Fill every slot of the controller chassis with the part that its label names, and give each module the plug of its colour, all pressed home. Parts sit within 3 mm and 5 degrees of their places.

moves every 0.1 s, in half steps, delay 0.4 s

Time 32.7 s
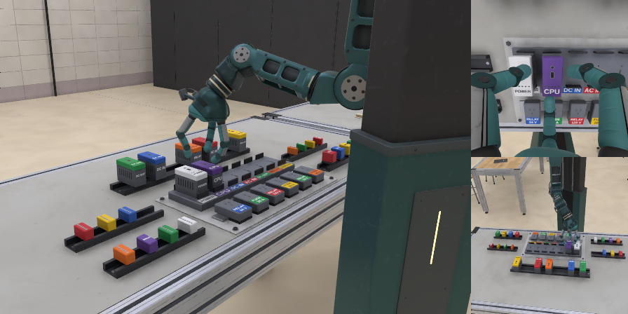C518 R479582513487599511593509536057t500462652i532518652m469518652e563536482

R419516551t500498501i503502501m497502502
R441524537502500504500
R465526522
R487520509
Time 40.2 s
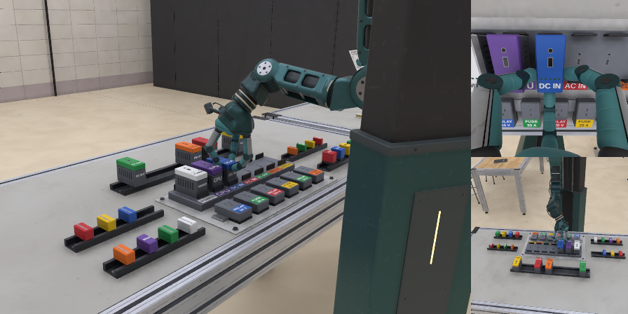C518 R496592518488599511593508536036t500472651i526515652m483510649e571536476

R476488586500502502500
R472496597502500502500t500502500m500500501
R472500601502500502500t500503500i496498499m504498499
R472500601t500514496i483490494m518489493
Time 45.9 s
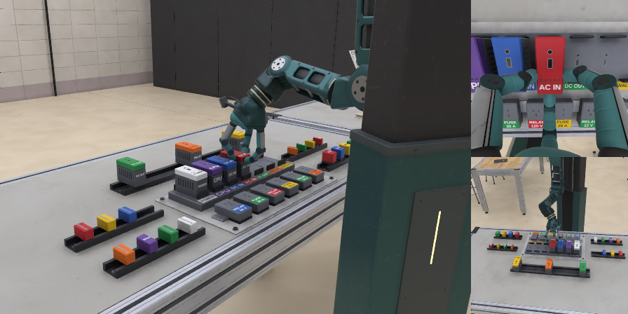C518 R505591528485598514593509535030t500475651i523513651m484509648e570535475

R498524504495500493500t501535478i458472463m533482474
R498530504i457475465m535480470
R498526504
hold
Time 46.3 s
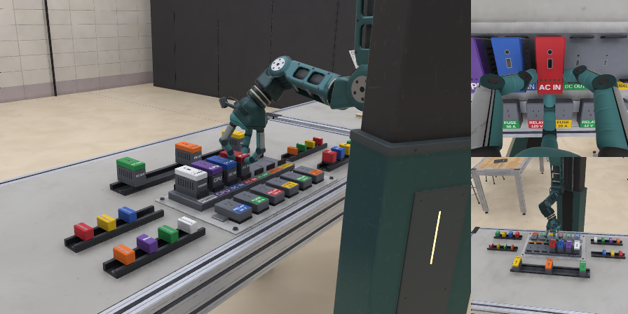C518 R505591528486598513593509535030t500475650i523513651m484509648e570535475

hold
R498514504t500519492i475486487m520489488
R498508502t500499500i499500500m500500501
R498504502i500500501m499500500
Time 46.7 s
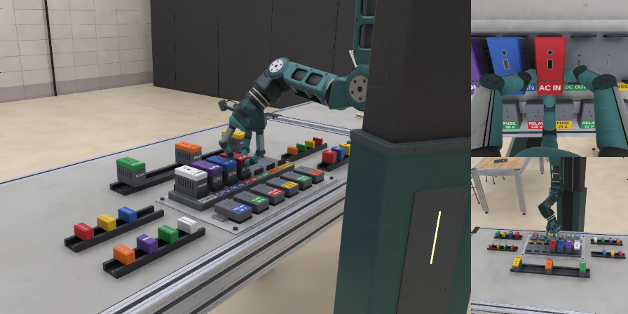C518 R505593528487598512594508534030t500475650i523513650m484509648e569536476

R498502502t500499500i501500500m499500500
R500500502i499500500
R500498500
hold
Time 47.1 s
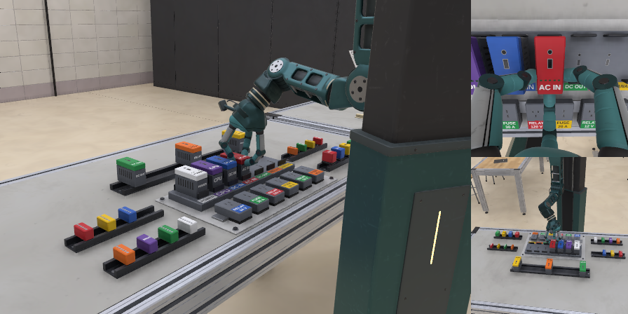C518 R505592528488599511594508534033t500473650i525514651m483510649e569536476

R500496500i498499499
R500490500
R500484498t500498500i500500499m499501500
R496474498t500493501i505503500m489506502
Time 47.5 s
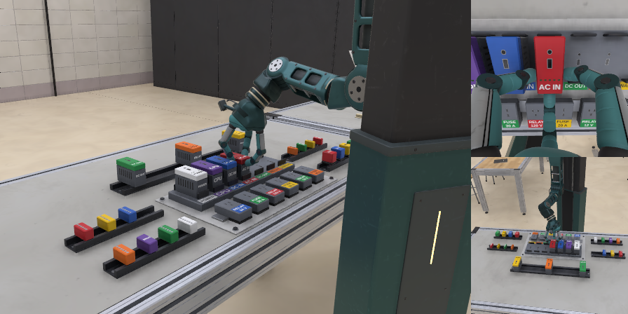C518 R505592528488599511594507534035t500472650i526515651m482510649e569536476

R486466496t500490501i507504501m486508503
R458468495t500494501
R429478491500500502500i503502501
R407488489m498501501
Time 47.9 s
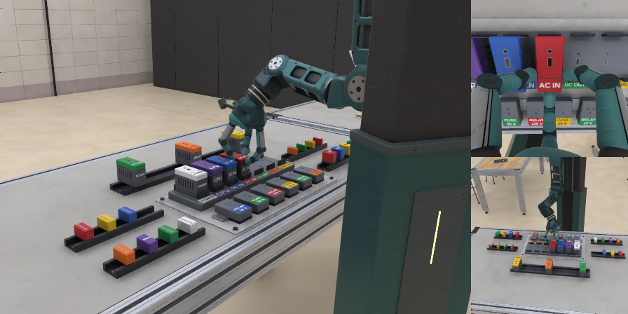C518 R505590528488599511594507534037t500470651i526515651m481511649e569536476

R399494486502500502500t500501501i498499501m501499501
R395498485t500503500i495497499m504498500
R395500483502498504500t500515496i481489493m518489493
R395500483t500504499i495497499m504498499
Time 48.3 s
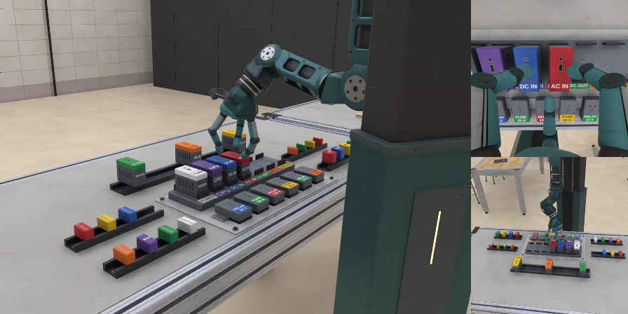C518 R497584527488599511594507534057t500463652i532519652m469518652e566536480

R397500486502500504500t500497501i504503502m496502502
R395500485
R397502486
R399506486
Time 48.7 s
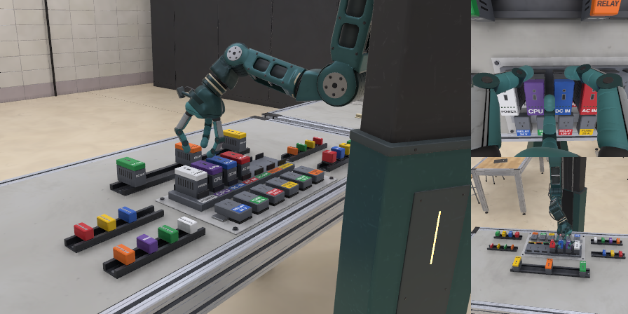C518 R473584523487598512593508535035t500472650i521512649m479512649e551535489

R409510487502500504500
R431516490
R458518495
R482512498
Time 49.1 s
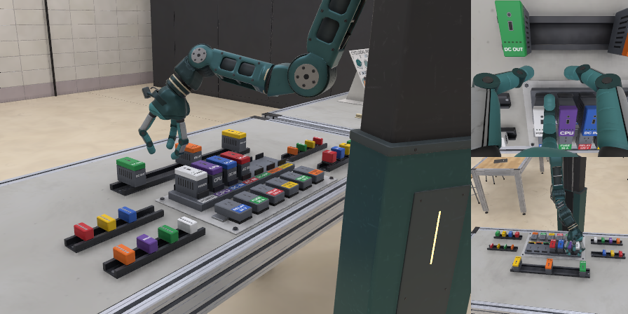C518 R453584521486598513593509535050t500466652i529517653m471516653e538531493

hold
hold
hold
R500516498
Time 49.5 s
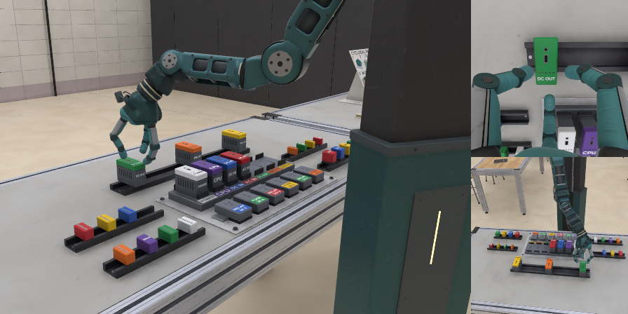C518 R438587519485598513593510535051t500466652i529517653m471517653e526525495

R500530496t500502500i497498500m503498500
R500532496t500508500i492496500m508495500
R500524500t500512500i490494500m510494500
R500516500t500507501i495497500m505497500
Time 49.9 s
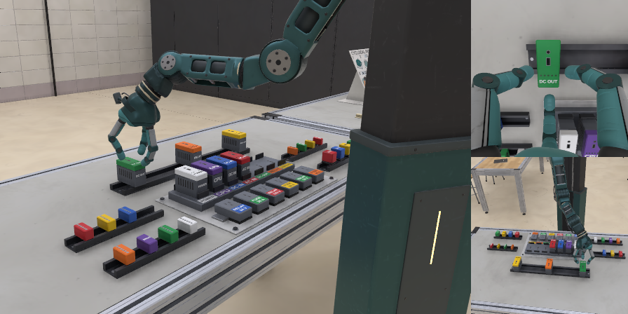C518 R438588519484598513593510535051t500466652i529517653m471517653e525525495

Rt500506498i490494496m509495496
R502506500t500521489i471483483m525485484
R502506500t500534479i458476467m537479469
Rt500535479i458476466m537479470
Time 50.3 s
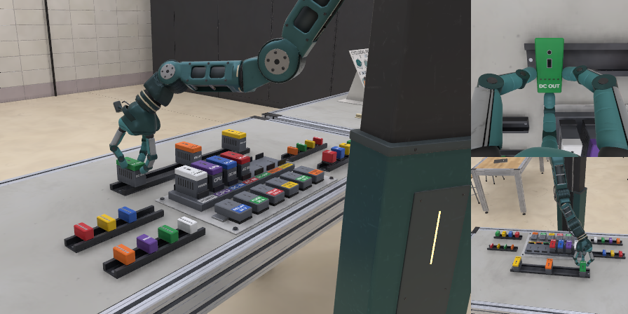C518 R438594518484598513593510535037t500472653i525514654m479512653e524525495

Rt500537476i455474461m538478466
Rt500538476i455474460m538478466
Ri454473459
R500498500t500535478i457474463m536480470
